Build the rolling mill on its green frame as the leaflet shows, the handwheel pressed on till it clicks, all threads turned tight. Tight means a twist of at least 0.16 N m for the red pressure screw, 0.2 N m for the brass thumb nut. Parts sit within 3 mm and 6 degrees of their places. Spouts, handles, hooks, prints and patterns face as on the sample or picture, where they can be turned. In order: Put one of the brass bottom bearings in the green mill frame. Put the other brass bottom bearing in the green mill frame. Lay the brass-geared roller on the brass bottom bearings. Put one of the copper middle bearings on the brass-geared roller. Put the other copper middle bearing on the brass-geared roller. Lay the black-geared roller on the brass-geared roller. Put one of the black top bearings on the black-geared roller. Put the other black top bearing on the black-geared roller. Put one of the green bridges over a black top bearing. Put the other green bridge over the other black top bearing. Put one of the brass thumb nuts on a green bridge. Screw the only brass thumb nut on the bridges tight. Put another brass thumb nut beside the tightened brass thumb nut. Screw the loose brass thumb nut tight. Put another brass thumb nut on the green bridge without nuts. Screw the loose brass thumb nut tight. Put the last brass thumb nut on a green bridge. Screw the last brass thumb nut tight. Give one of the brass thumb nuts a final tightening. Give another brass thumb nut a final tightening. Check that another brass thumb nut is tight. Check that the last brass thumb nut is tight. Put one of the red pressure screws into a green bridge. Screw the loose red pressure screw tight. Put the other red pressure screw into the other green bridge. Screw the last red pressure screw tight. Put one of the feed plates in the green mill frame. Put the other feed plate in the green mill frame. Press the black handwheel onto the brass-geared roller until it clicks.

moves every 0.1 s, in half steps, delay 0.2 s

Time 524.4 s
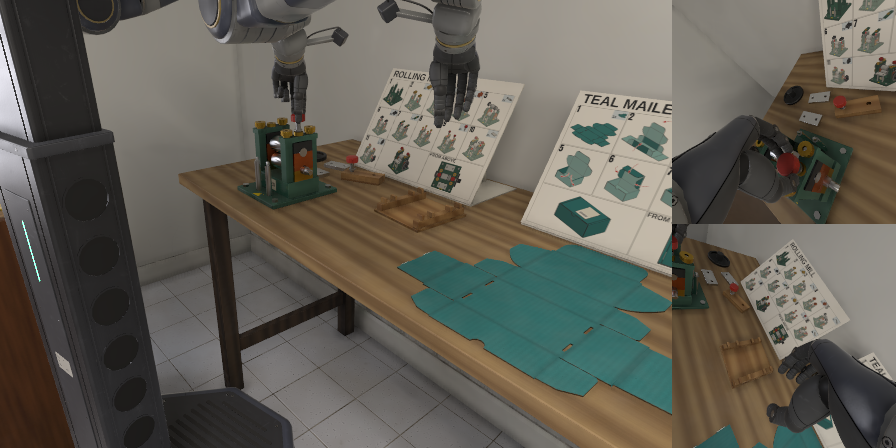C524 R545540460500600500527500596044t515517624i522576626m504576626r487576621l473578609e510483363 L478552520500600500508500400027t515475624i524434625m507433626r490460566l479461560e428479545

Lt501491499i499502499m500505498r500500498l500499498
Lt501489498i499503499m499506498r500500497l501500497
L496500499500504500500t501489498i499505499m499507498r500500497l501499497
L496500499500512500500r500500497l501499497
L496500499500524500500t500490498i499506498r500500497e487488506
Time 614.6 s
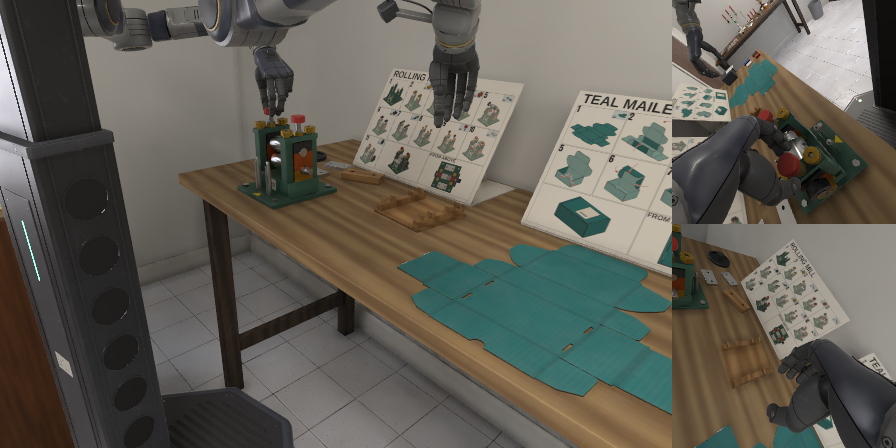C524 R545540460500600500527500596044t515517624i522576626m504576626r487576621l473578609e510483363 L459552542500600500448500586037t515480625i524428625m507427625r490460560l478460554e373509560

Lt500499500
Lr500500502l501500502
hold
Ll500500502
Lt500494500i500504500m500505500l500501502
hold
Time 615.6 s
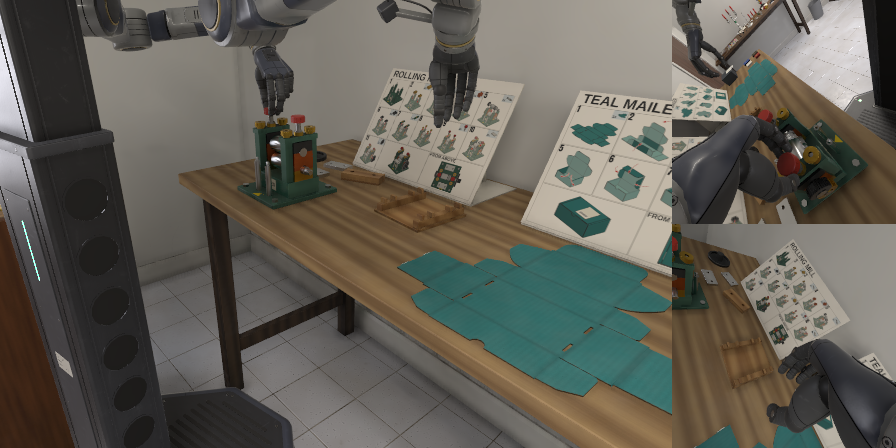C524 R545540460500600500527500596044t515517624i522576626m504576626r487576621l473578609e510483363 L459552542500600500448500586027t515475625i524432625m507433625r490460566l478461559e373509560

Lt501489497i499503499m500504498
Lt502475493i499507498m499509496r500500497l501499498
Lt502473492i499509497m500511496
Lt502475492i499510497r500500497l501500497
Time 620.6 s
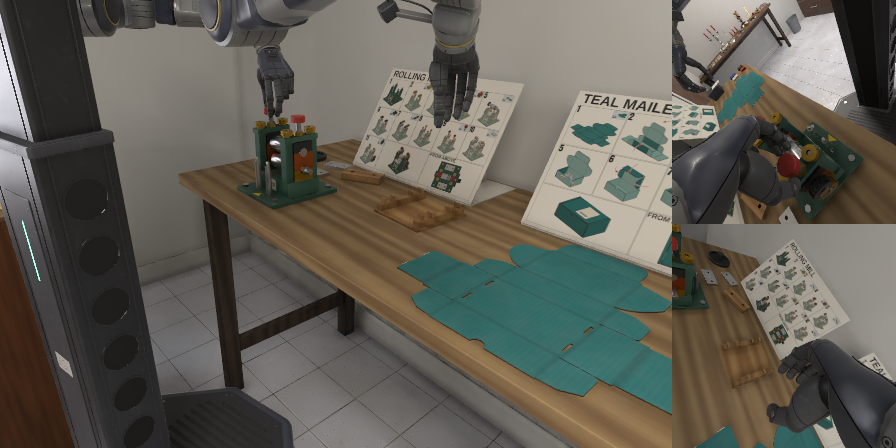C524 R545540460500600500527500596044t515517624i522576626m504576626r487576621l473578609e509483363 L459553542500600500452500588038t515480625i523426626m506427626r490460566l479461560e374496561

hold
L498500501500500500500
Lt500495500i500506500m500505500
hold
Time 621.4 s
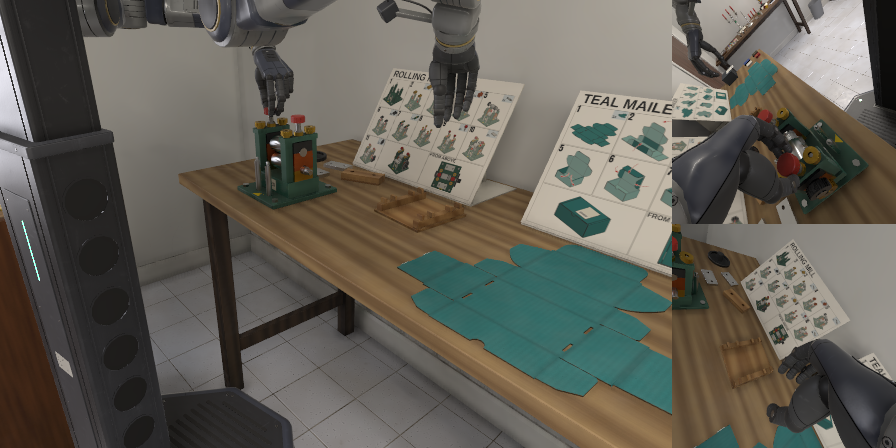C524 R545540460500600500527500596044t515517624i522576626m504576626r487576621l473578609e509483363 L459553542500600500448500585027t515475625i523433626m506433626r490460566l479461560e373497561

Lt501489497i500506498m500504498r500500499l500500499
Lt502475493i499511496m499508496r500500497l501499498
Lt502472491i498512496m499510495l501499497
Lt502474492i498512496r500500497
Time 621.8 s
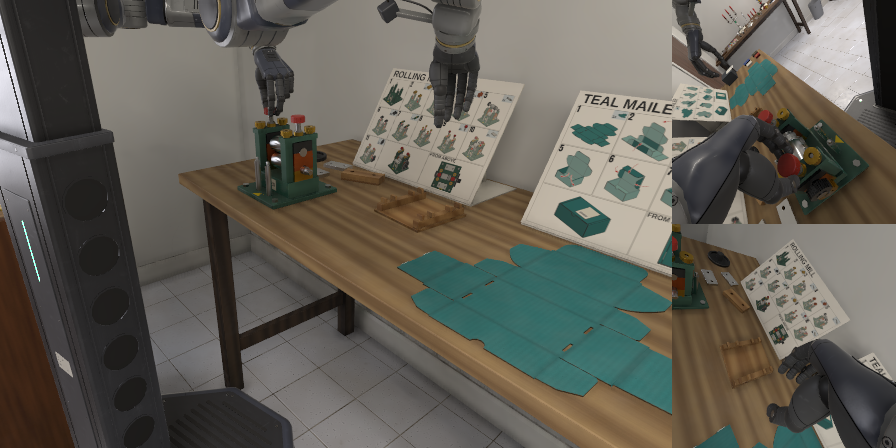C524 R545540460500600500527500596044t515517624i522576626m504576626r487576621l473578609e510483363 L459553542500600500448500586024t515475624i524436625m506435625r490460565l479461559e373497561

Lr500500497l500500498
L498498501r500500497l500500498
L498498501500504500500r500500497l500500498
L498498501500518500500r500500497l501499498e521492502
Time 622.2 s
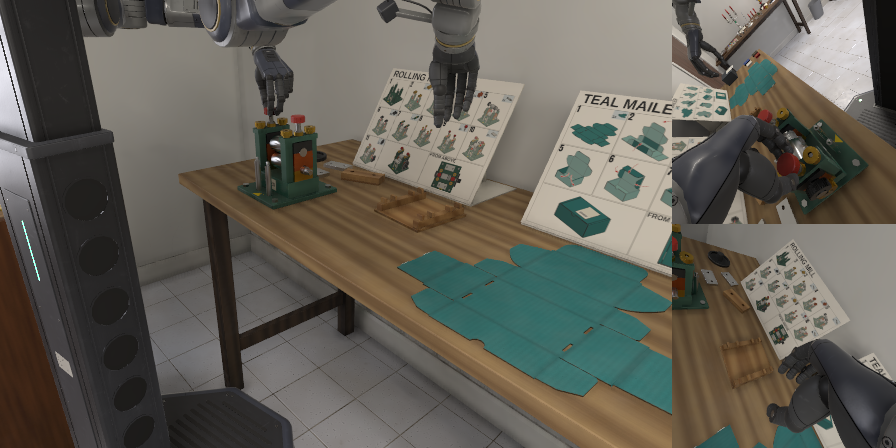C524 R545540460500600500527500596044t515517624i522576626m504576626r487576621l473578609e510483363 L459553542500600500448500586023t515473624i524436625m506435625r490460561l479460556e373497561

L498498501502532499500
L498498501502536499500t502473491i497515496m500512495r500499498l500499498
L498498499500536500500t500471489i497517494m500514494r500499498l500500498
L498498499500538500500t499468487i497519493m500515493l500500498
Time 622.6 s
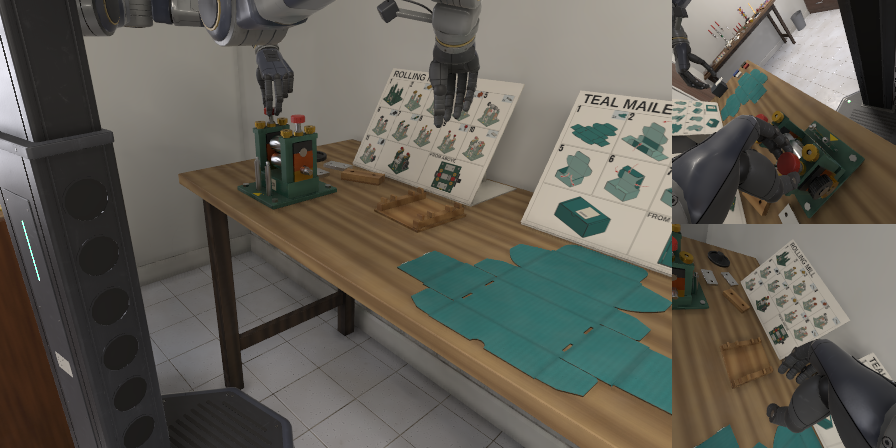C524 R545540460500600500527500596044t515517624i522576626m504576626r487576621l473578609e510483363 L460553542500600500466500594023t519473624i524434626m506435625r490460558l479459553e378496561

L496498499500538500500t497467487i497520493r499499499l500499499
L493498498500538500500t495468487m500513494e540494503
L493498498501538502500t493468487r499499499l500499499
L496498499502538499500
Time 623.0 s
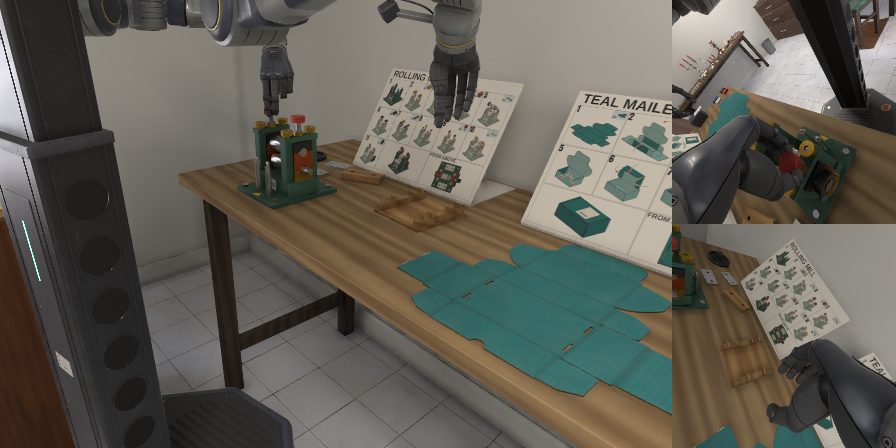C524 R545540460500600500527500596044t515517624i522576626m504576626r487576621l473578609e509483363 L460552542500600500493500600021t523472624i522434626m505437625r490459557l478458551e386497562

L496498501500538500500t491468486i499519493r500498499
L496498501500538500500
L500498500502538499500t489469487e540492494
L502498499502538499500t488470487i497516494m501515493
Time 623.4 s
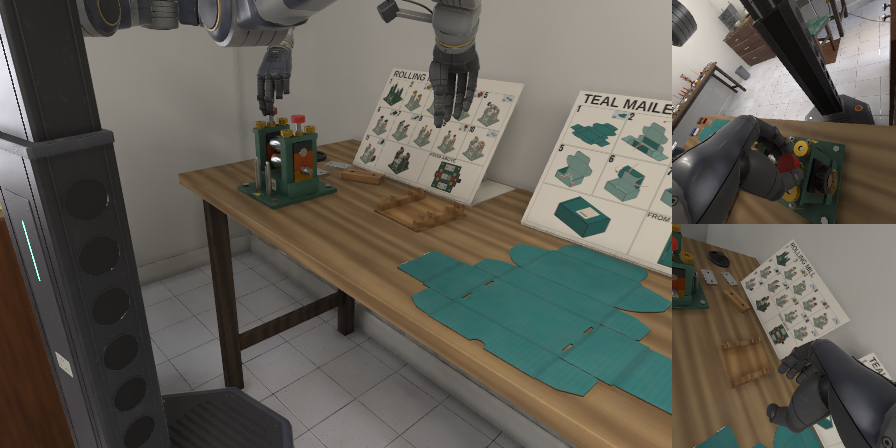C524 R545540460500600500527500596044t515517624i522576626m504576626r487576621l473578609e509483363 L459552542500600499517501599019t523471624i524436625m505436625r490457556l478458551e392497561

L506498498500536500500i497513496m500517493
L508498498500536500500e539490492
L510498497501534498500t489473488i498509497m500518492e533478492
L511498495501520498500t488474488m501519491e519482494
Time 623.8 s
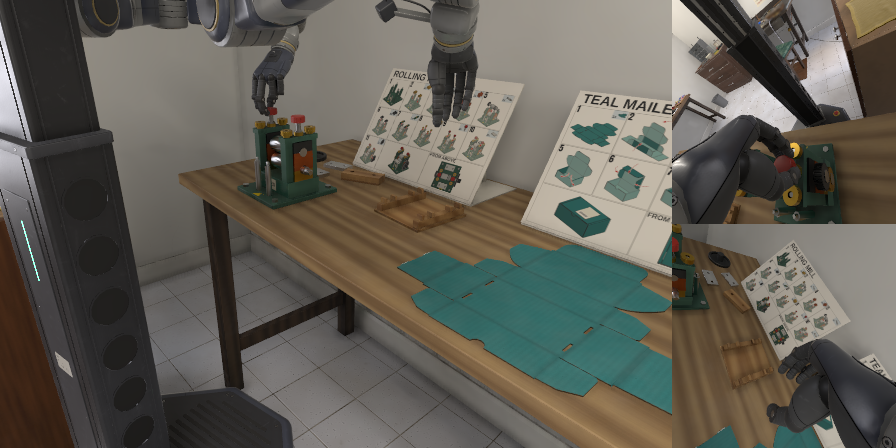C524 R544540460500600500527500596044t515517624i522576626m504576626r487576621l473578609e510483363 L458553543499600500546501589015t521468623i523441624m505434625r490457556l478458551e400496560

L510496493
hold
Lt487476489
Lt493485494i499505498m498513495
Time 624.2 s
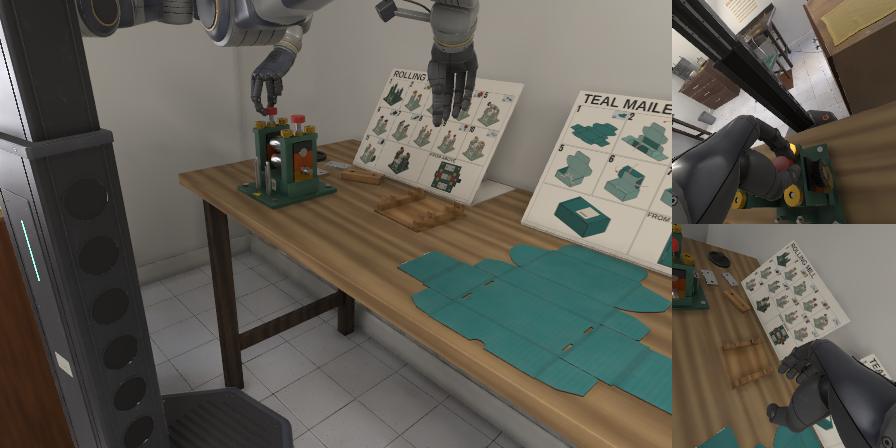C524 R544540460500600500527500596044t515517624i522576626m504576626r487576621l473578609e510483363 L457553544499600500554501584013t520466623i523443624m508434625r490457556l478458551e402494559

Lt498496499i500501500m499503499
Lt500501500i500499500m500499500
Lt499502500i500498500m501498500
Lt498503500i499497500m501498500
Lt497505500i499495500m500496500r500501501l500500501
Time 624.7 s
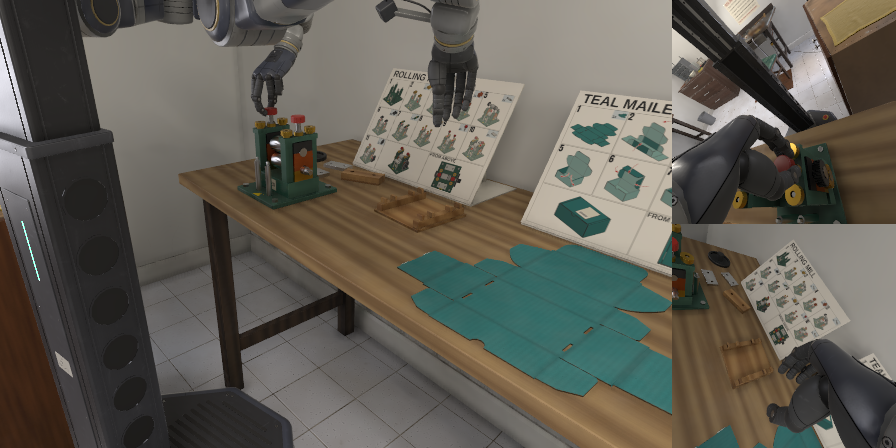C524 R545540460500600500527500596044t515517624i522576626m504576626r487576621l473578609e510483363 L458552543499600500554500584019t523469623i524439625m508431626r490457556l478458551e402493559

Lt494508500i499491499m499494499r500502504l500502504
Lt492509501i500491500m498497500r500501503l501503504
Lt493507501i500493500m499500500r500501506l500501504
Lt498502501i500498501l500500502
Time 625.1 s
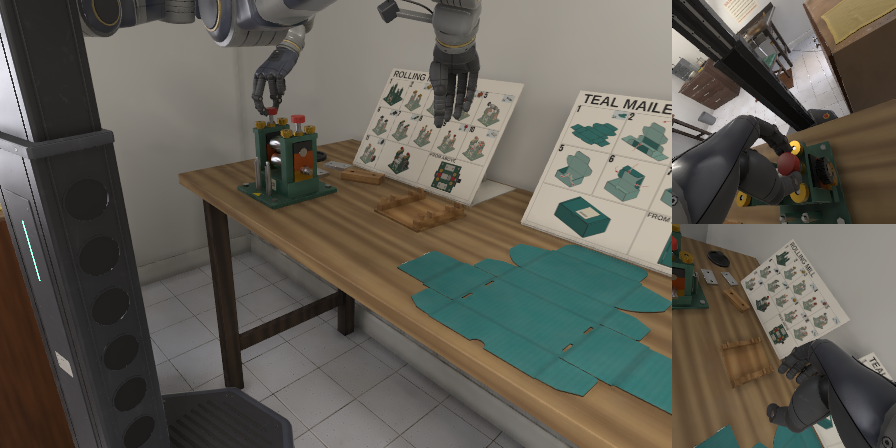C524 R545540460500600500527500596044t515517624i522576626m504576626r487576621l473578609e509483363 L460552542500600500554500584035t517478624i523429625m507426625r490458559l478460554e403493559

Li500501500m500501500l500500502
Lr500500502l501500502
L498498499500496500500r500500502
L498490499500486500500r500500502l500500502
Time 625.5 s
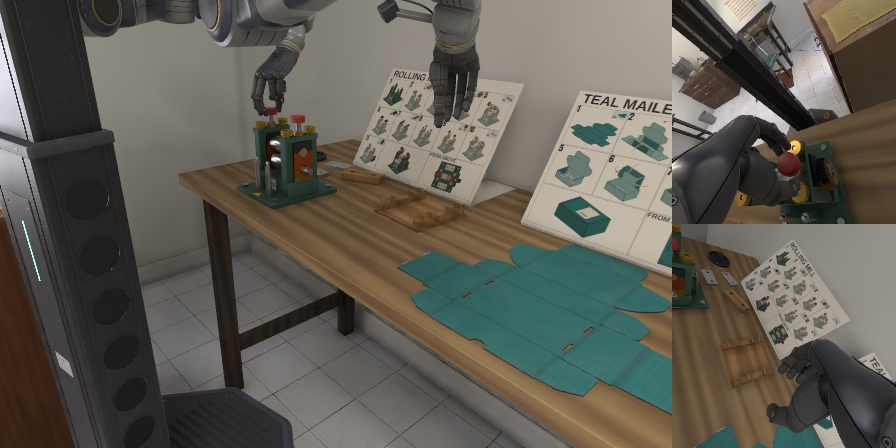C524 R545540460500600500527500596044t515517624i522576626m504576626r487576621l473578609e509483363 L459552542500600500554500584038t515480625i523427625m507427625r490459563l478460557e403493559

L498480499499472498500l500500502
L498470499499458498500r500501501
L496468501500450500500e458486506
L496472501500458500500l501501501e466482504
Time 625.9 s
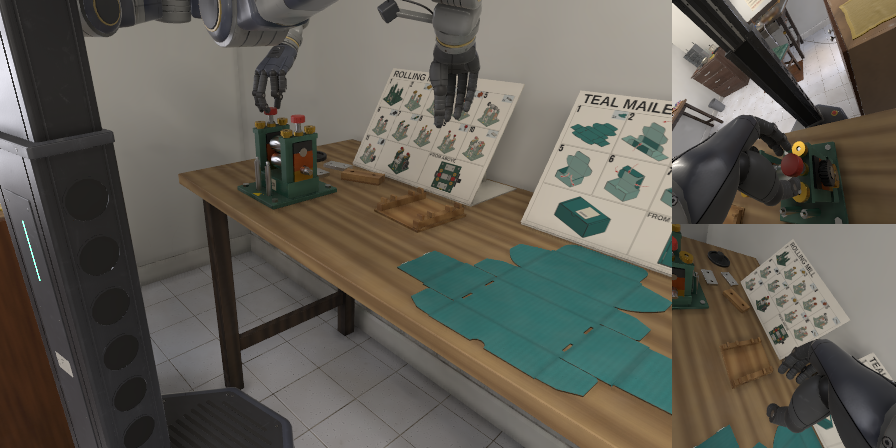C524 R545540460500600500527500596044t515517624i522576626m504576626r487576621l473578609e509483363 L460549542500600500536500593037t515480625i523427625m507427625r490459566l478460559e398493560

L496480499500472500500
L498490499500486500500
hold
hold
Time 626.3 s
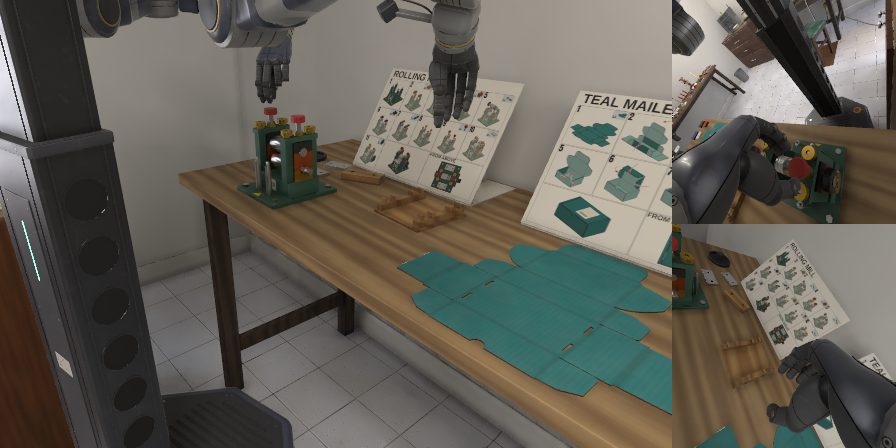C524 R545540460500600500527500596044t515517624i522576626m504576626r487576621l473578609e509483363 L459544542500600500514500599037t515480625i523427625m507427625r490460566l479461560e392490561

L509504510499488498500t500501500i500498501m499499500
L523508522499474498500t500509500i500490501m499490500
L539514539500460500500t500518500i500482500m500482500
L553520551500448500500t500524500i500477500m500477500e518512499
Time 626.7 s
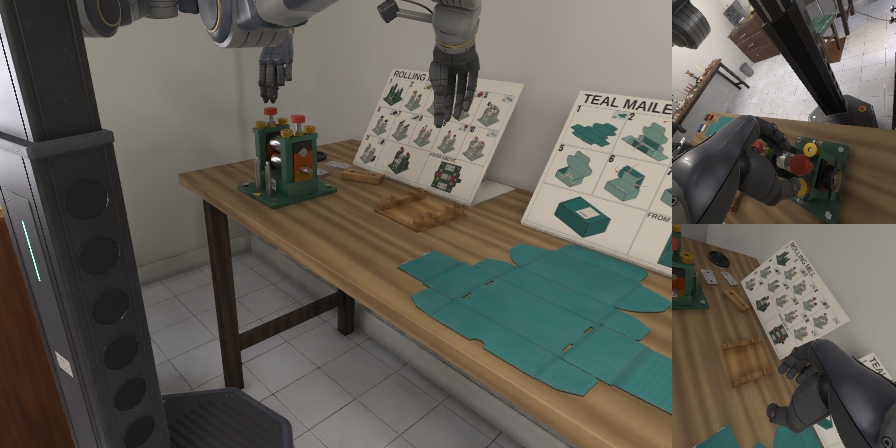C524 R545540460500600500527500596044t515517624i522576626m504576626r487576621l473578609e509483363 L462545545500600500504500600043t515482625i523424626m506424626r490460566l479461560e392492561

L559528558500442500500e522510498
L559536558502440499500
L553552551501444498500
L545564545501452498500
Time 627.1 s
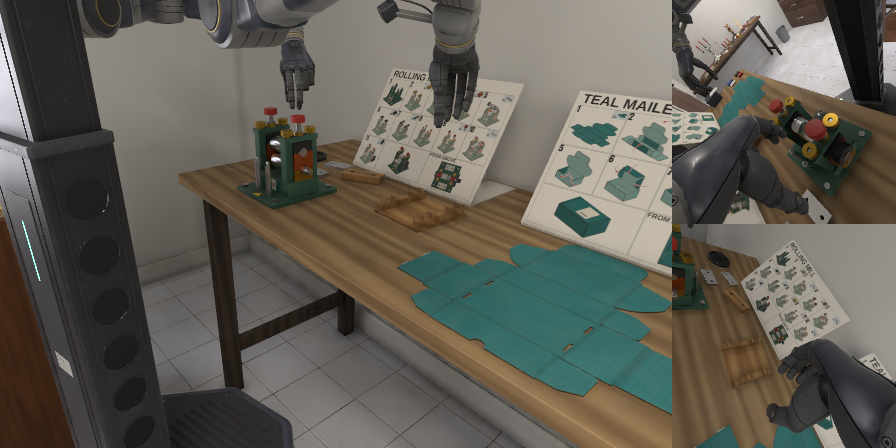C524 R545540460500600500527500596044t515517624i522576626m504576626r487576621l473578609e509483363 L475551557499600500463500593089t515506625i523401626m506402626r490460566l479461560e396495560

L536578535502464499500e521540494
L526588524502476499500e522542491
L512588513501486498500e519546492
L503582503e512544490
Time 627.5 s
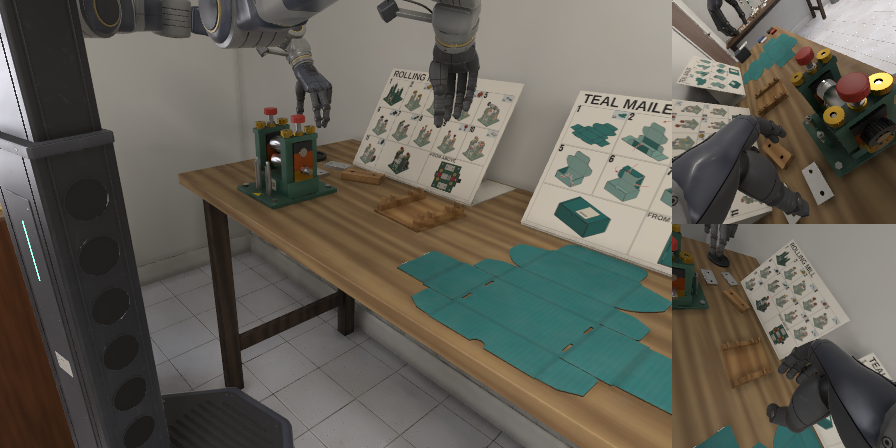C524 R545540460500600500527500596044t515517624i522576626m504576626r487576621l473578609e509483363 L484568565500600500438500578090t515506625i523400626m506401626r490460566l479461560e401504559

L498574499
L498566499500500500500
L498554501
L498540499
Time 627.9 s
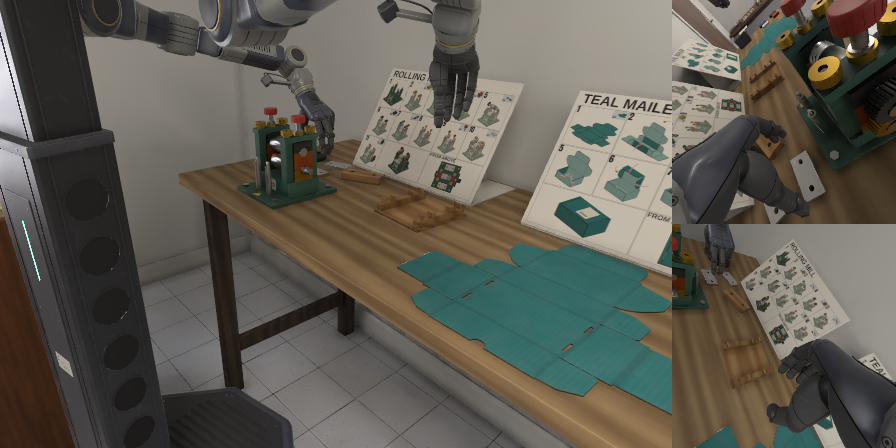C524 R545540460500600500527500596044t515517624i522576626m504576626r487576621l473578609e509483363 L484585566500600500436500577090t515506625i523401626m506401626r490460566l479461560e404513557

L498522499
hold
hold
hold
